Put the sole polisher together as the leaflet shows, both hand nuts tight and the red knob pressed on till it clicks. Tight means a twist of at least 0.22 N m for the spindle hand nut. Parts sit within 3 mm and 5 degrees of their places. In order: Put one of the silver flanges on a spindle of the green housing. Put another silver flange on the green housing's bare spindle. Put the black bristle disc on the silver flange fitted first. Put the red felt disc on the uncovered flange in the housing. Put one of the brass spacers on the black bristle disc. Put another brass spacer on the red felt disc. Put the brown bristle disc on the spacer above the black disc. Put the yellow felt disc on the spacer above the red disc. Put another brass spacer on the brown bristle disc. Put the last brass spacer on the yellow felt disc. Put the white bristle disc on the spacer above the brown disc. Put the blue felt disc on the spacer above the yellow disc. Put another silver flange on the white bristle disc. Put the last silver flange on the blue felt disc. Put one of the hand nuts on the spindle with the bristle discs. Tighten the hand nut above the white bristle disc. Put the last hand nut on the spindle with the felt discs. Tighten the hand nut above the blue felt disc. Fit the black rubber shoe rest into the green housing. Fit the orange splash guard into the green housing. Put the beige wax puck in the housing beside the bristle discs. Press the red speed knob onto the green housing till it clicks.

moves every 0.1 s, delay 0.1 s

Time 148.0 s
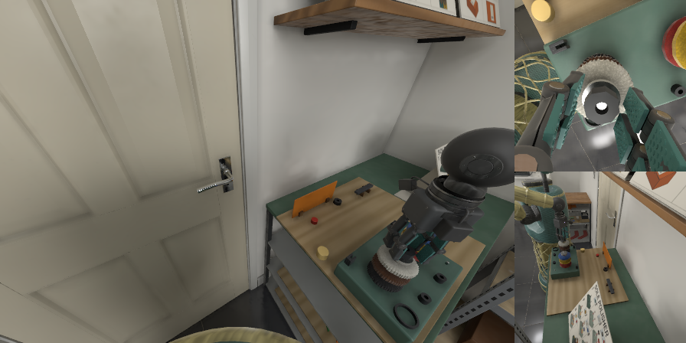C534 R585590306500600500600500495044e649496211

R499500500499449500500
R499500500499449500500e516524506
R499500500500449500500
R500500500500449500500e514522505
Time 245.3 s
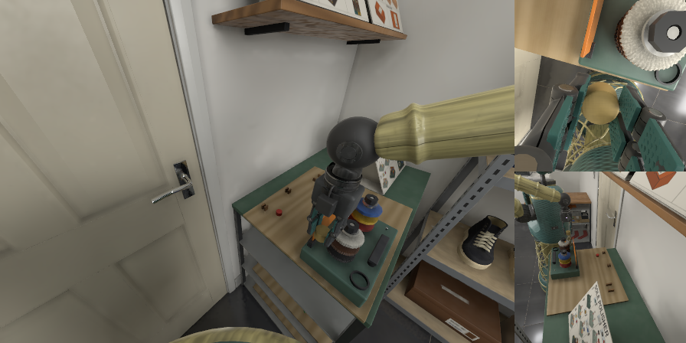C534 R542590316500600501573501431033e630488246

R512532480500464499500e528530504
R509533484500466499500e522529508
R505530489500476500500e515523510
R503524494500486500500e508515510
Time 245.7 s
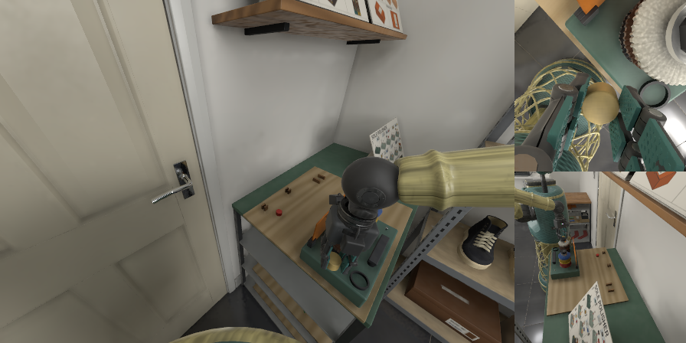C534 R548604306500600501598500480033e643501248

R501514497e503507506
hold
R499499499500500500500
R499499500
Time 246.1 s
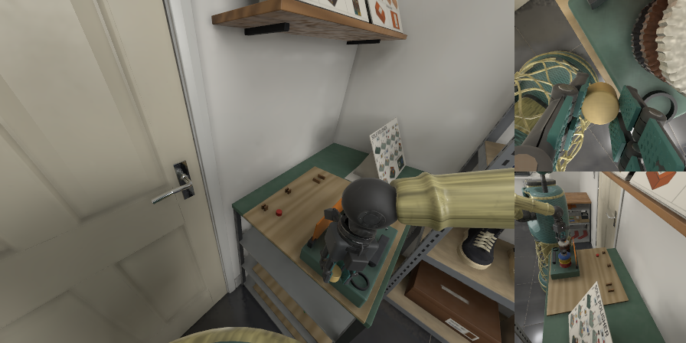C534 R549611305500600501600500493033e645505250

R502500500
R512501499
R522501498499500500500
R529502498e519513477
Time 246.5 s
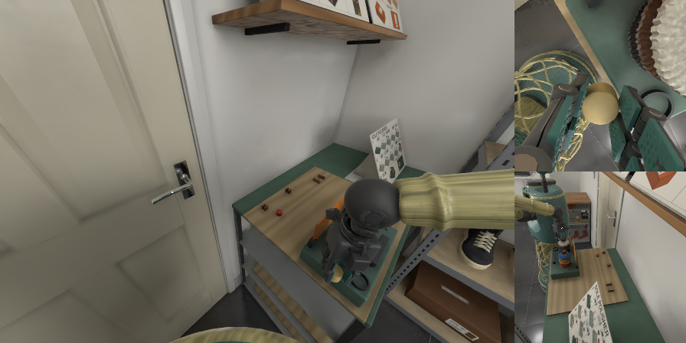C534 R551611304500600501600500493033e647506248

R532503498500500499500e520515475
R530504498
R524504498
R513504499
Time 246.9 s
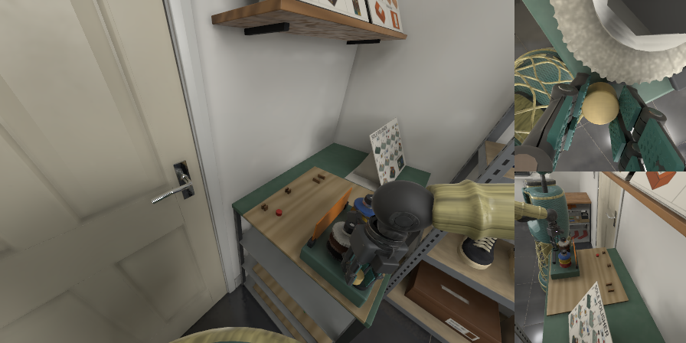C534 R564612304499600500600501493033e655512237

R504504500
R500505500
R499505500
hold
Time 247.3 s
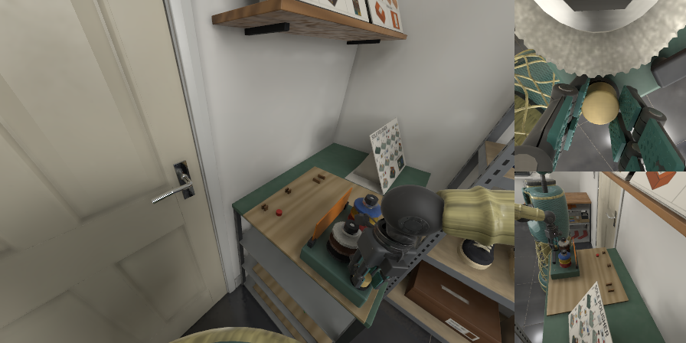C534 R568614303500600500600500493033e657513235

hold
hold
R500503500
R500505500
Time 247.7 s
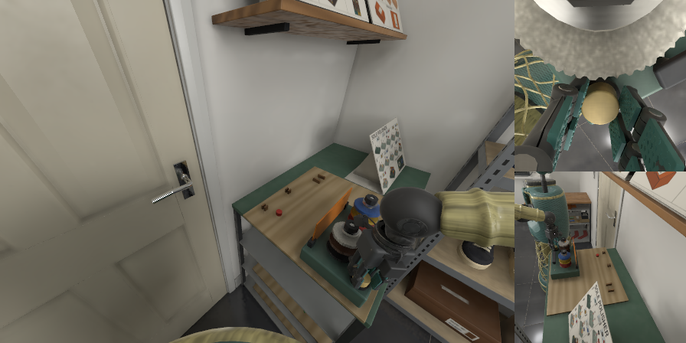C534 R568615303500600500600500493033e657513236

R500504500
hold
hold
R500502500500500500517
hold
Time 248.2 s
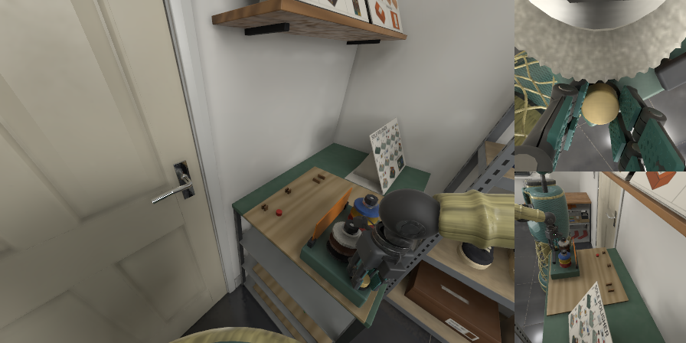C534 R568616303500600500600500493033e657513236

hold
hold
R499492500e501500497
R500480500e500496491
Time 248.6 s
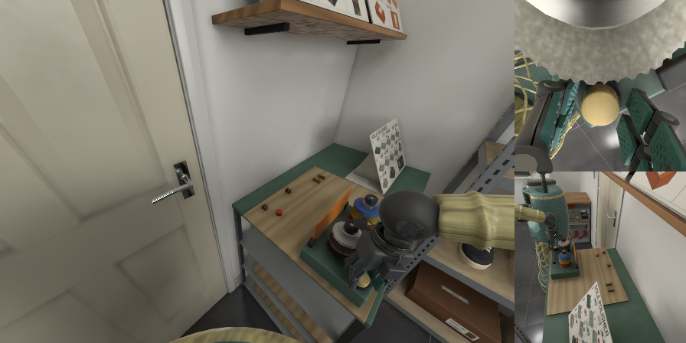C534 R568616303500600500600500493050e657514236

R499466501e497489486
R497455503e494484483
R494450509e490482489
R490451516500501500500e487481499
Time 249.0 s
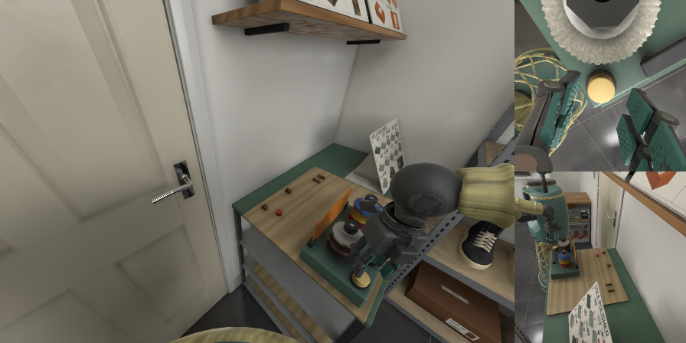C534 R567600304500600501600500493050e656509230

R485456524500502500491e482480512
R480464532499502500500e477480525
R475475539499502500500e474483535
R472485544500502500500e472487542
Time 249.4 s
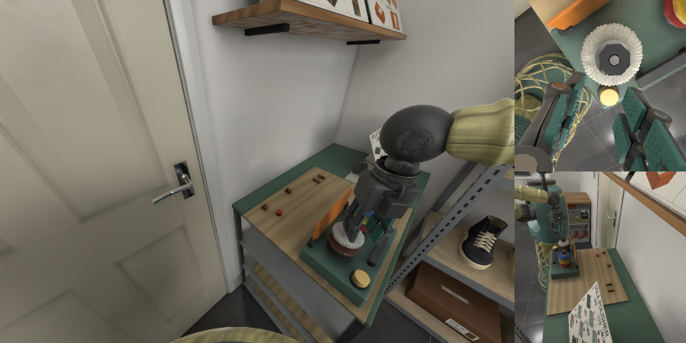C534 R560582316500600500600500491041e648501234

R471495546500502500500e471491546
R471503546500502500500e471495547
R470510546501502500500e471499547
R471515544e472503545
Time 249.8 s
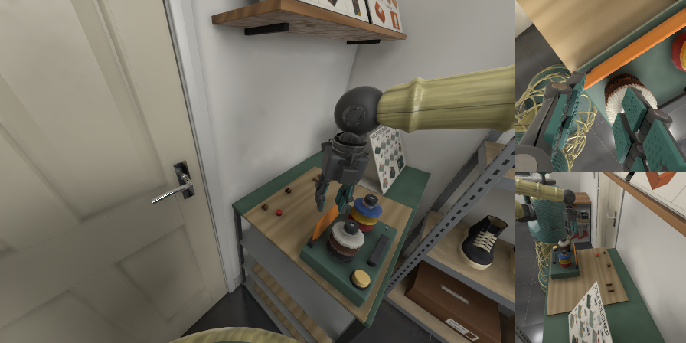C534 R547581335500600499599499488041e635496254

R473520543501502501500e472507544
R474526542e473510543
R475530539501502500500e474513542
R477533536501502500500e475516540
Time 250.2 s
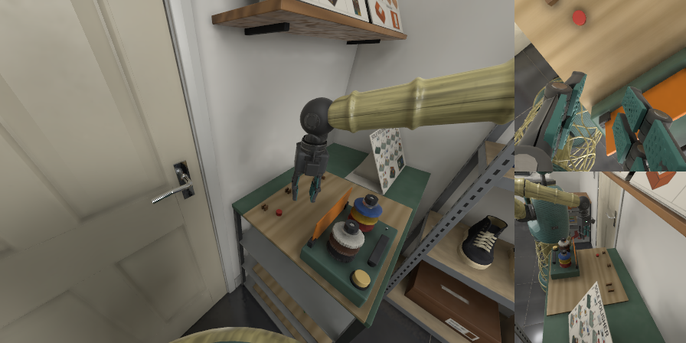C534 R536590354500600499599500485041e623499274

R479537533501502500500e476518537
R481542531501502500500e478521535
R484545527501502500500e481523532
R486548522501502501500e483524529
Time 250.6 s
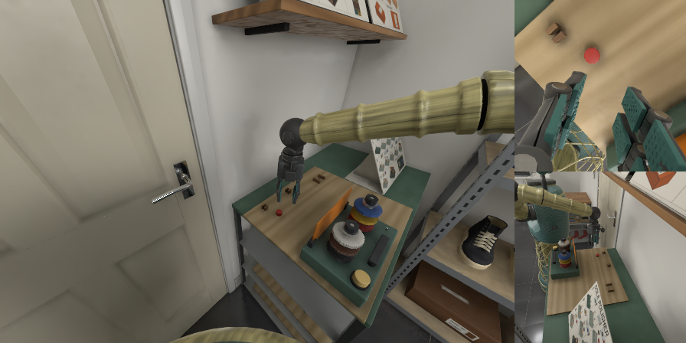C534 R527607368500600499598499482041e612507291

R490545516e487521523
R494536509501501500500e492517517
R497523504
hold
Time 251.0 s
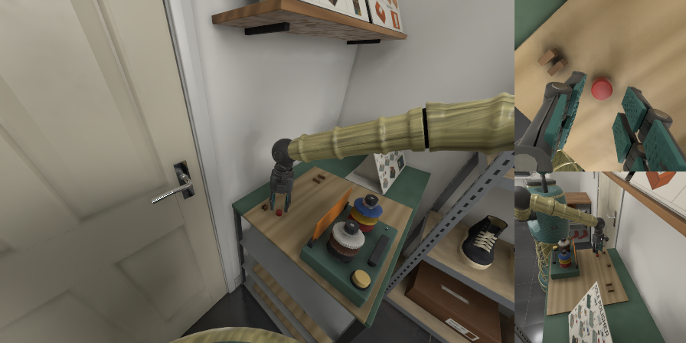C534 R523624374500600499598500480041e606517301

R500502500
hold
hold
R501508501
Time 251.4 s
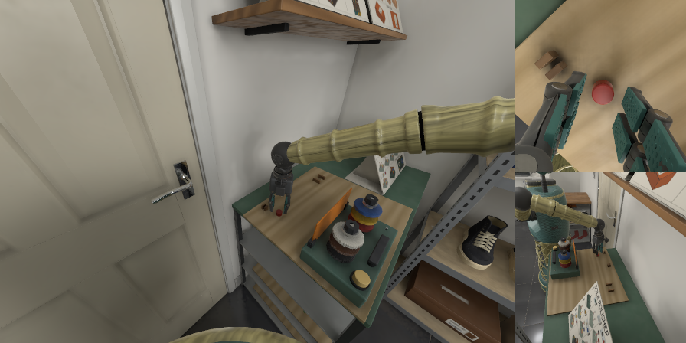C534 R523625374500600500598500480041e605517302

R502514501
R502516500
R500512500e501507503
R499507500
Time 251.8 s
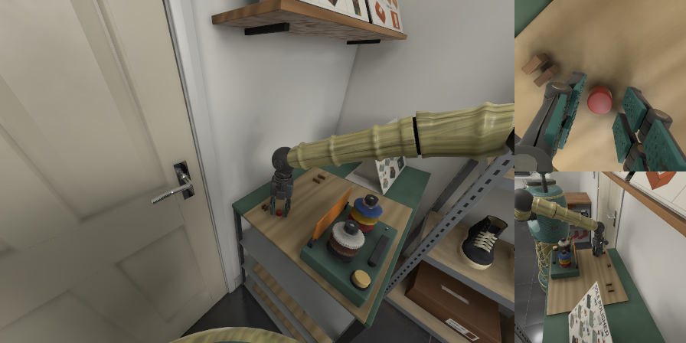C534 R523631374500600500598500480041e605519304

R500504500
hold
hold
R500500500501500500460
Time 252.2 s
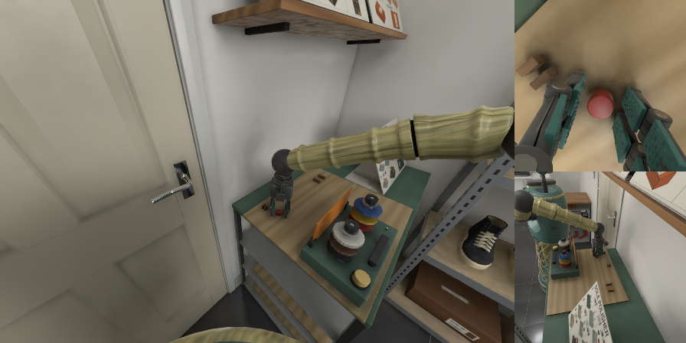C534 R523632374500600500598500480041e605521304

hold
R500500500500500500500
hold
hold
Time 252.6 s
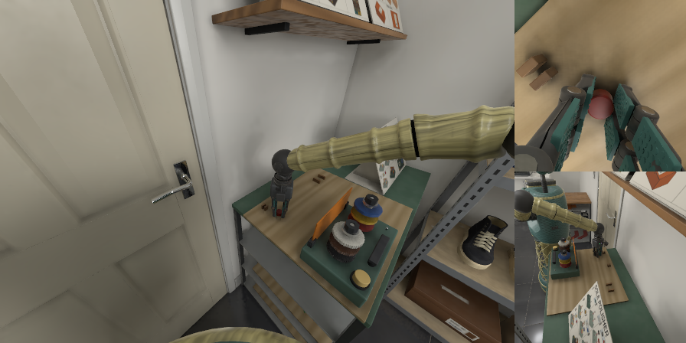C534 R523632374500600500598500480023e605520304

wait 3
R501487499
R504472499500499500500e506489490
R513461497500497500500e515486483
R524457495500495500500e522485477
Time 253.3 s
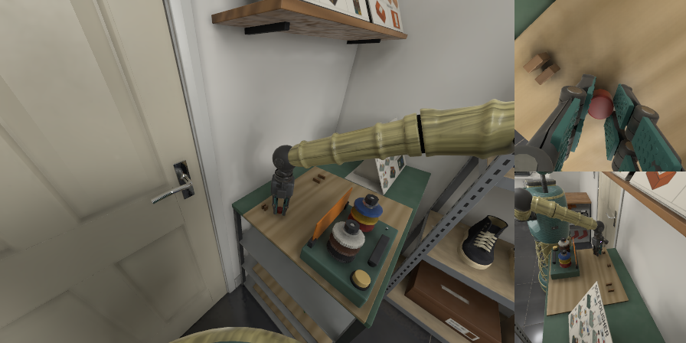C534 R524626374500600501598500481022e606518302

R532458494499491500500e527488474
R537461493499487500500e530492472
R540465492499485500500e532495471
R543467492500485499500e532498471
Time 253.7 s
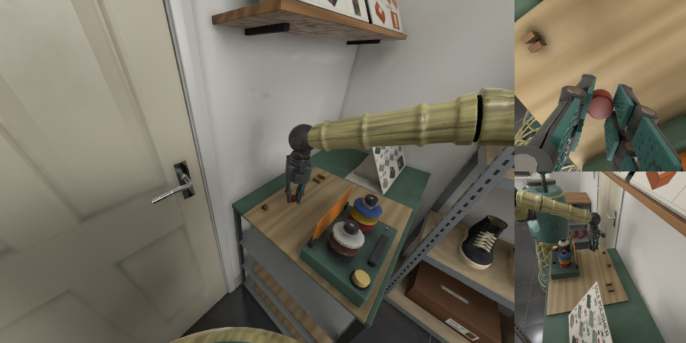C534 R537608372500600500600500494022e618512291

R546470491500485499500e532500470
R547473491499484499500e531502470
R548475491499484499500e530503470
R549477491499485500500e528504471
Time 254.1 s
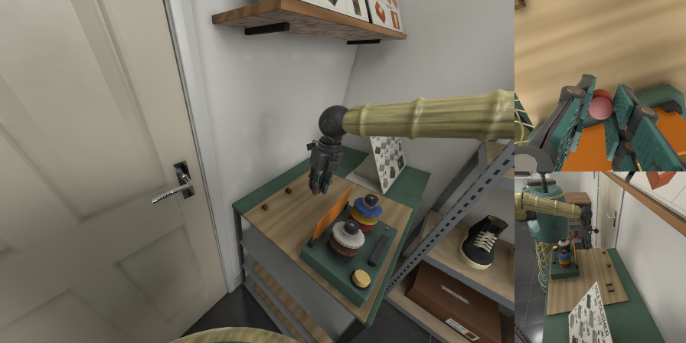C534 R557595368500600501598500518022e632512277

R549479491500485500500e527506470
R550481491500484499500e526508471
R551483491500484499500e524509472
R552485491500485499500e522509472
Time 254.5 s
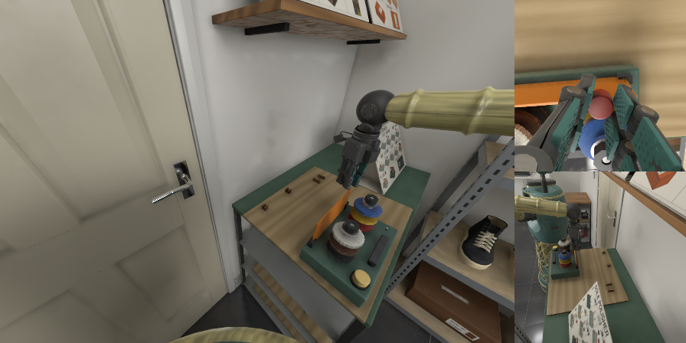C534 R578585364499600501591500541022e645515264

R553490490499485499500e522511473
R552494490499485499500e520513475
R545504492500486499500e518515479
R535515493500487499500e516517485
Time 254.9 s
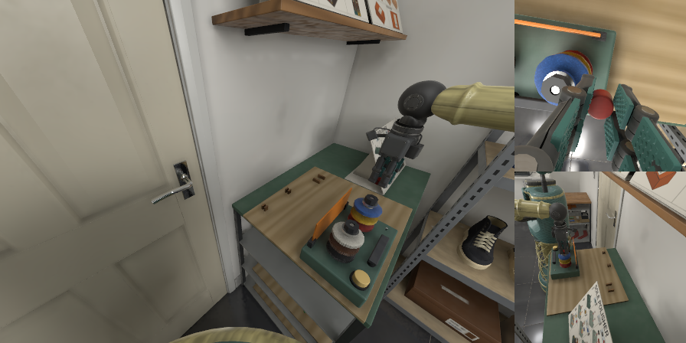C534 R602580360499600500579500561022e655520252

R519530497500488499500e512518494
R506543500500488499500e509520502
R501550500500487499500e509523505
R499551500500488500500e509524505
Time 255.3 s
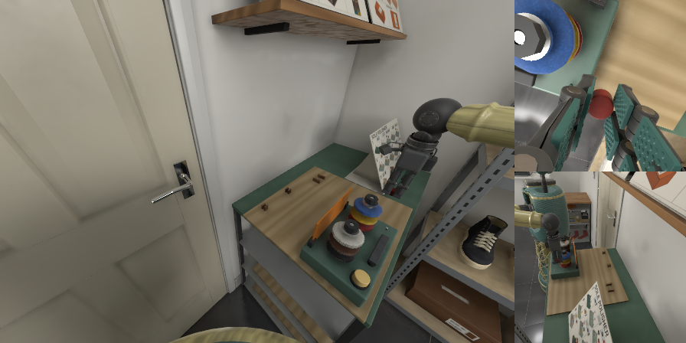C534 R612592358500600500566500575022e661528248

R499543500500492500500e506519505
R499530500500496500500e504514503
R498515500
hold
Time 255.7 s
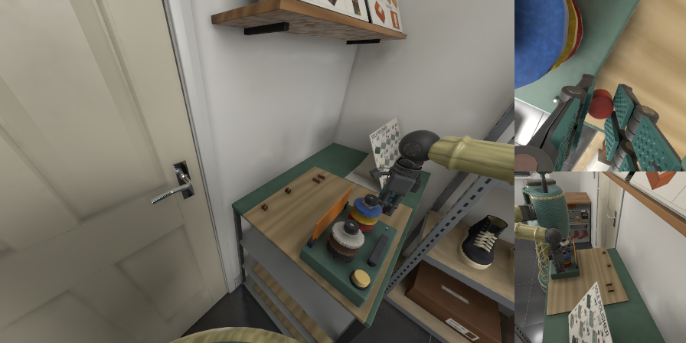C534 R611611358500600500556500583022e663537251

hold
hold
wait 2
R499500492
R498501483
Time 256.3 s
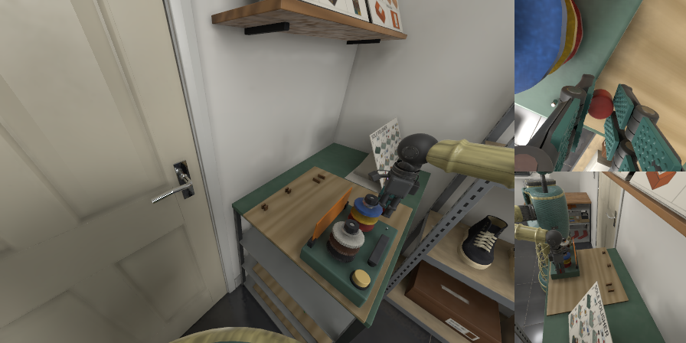C534 R611612358500600500556500583022e663537251

R498502477
R498503475
R497504478e508504483
R498504482
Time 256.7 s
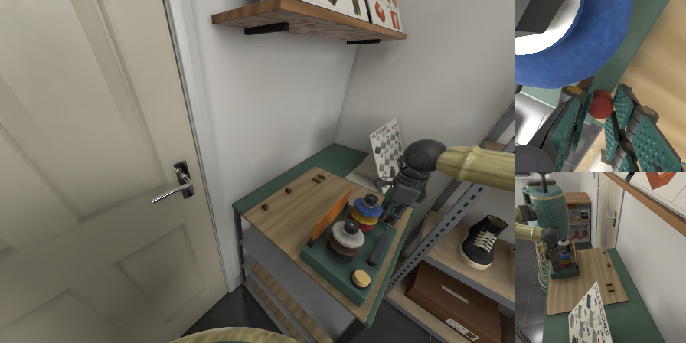C534 R611613349500600500556499583022e666536244

R499505491
R499504498
R499505500
R500505499
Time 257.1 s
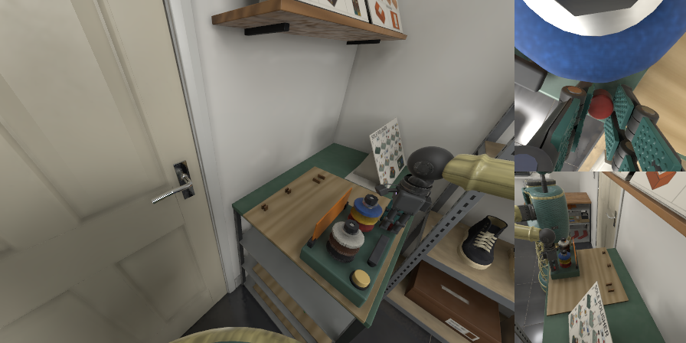C534 R610615344500600500556500583022e668538240

R500504499
hold
hold
hold
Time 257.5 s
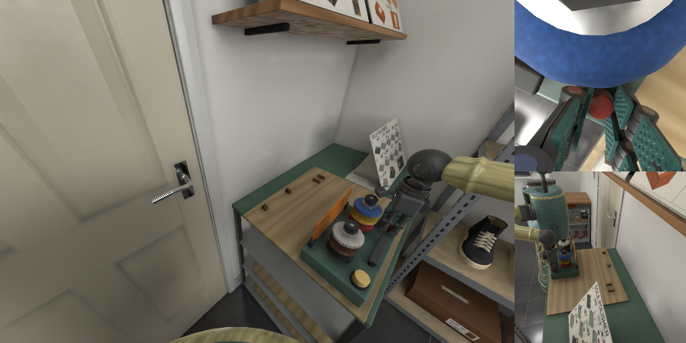C534 R610617344500600500556500583022e668539240

R500502500
R500505500
R500506500
R500506500500500500500
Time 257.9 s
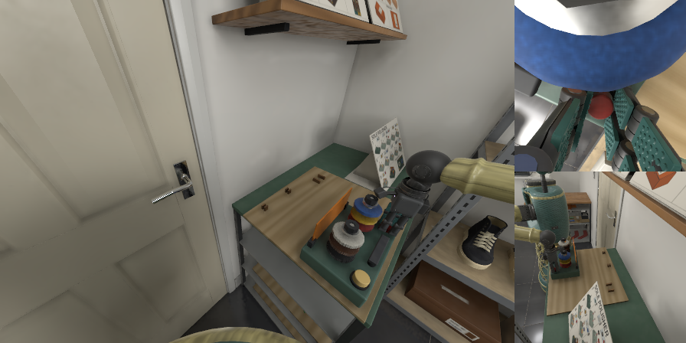C534 R610618344500600500556500583022e668539240

R500508500
R500510500
hold
R500510500
hold
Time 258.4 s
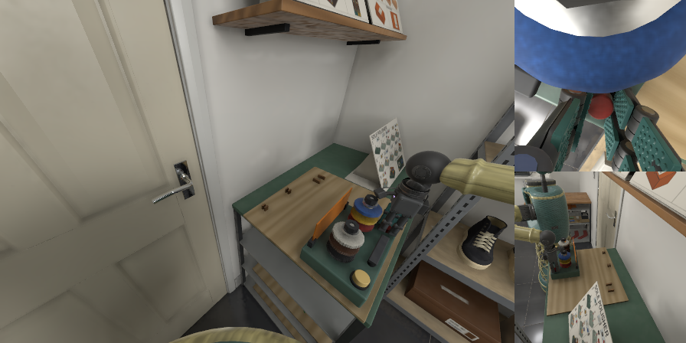C534 R610618344500600500556500583022e668539241

hold
R500503500
R500498500e501502499
R500497500
hold
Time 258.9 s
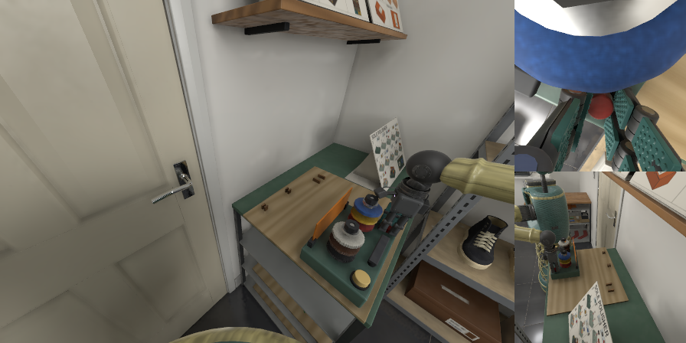C534 R610618344499600500556500583022e668539240

hold
R500497500500500500518
hold
hold
hold
